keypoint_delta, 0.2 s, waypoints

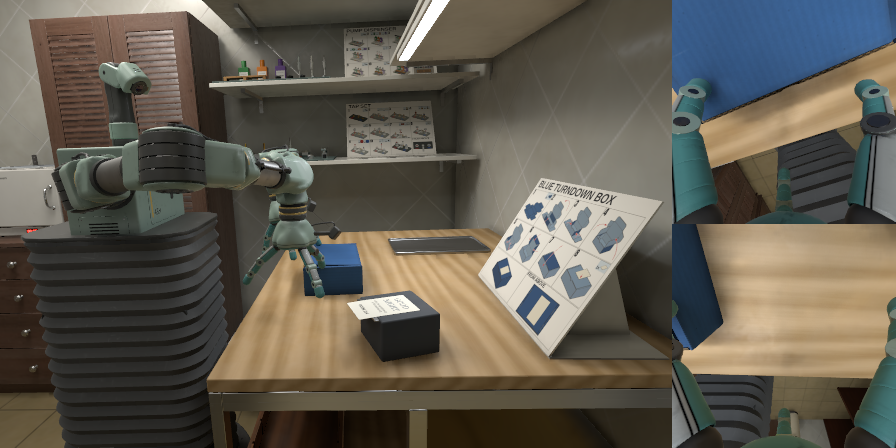R -99 302 827, -1 100 -1, -49 -1 -87, 142, tips 0 -109 127, 94 54 130, -94 55 129. L -133 288 1059, 17 98 -9, 14 -12 -98, 142, tips 0 89 143, 78 -44 142, -77 -44 143. Base. Camera 1218, -1 20 98, 100 4 0

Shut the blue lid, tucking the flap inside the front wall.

R502510504489512486490488487t500504503i501501499m499501499 L502505502498496496496502495t500500500i497500501m500500500 B500500500
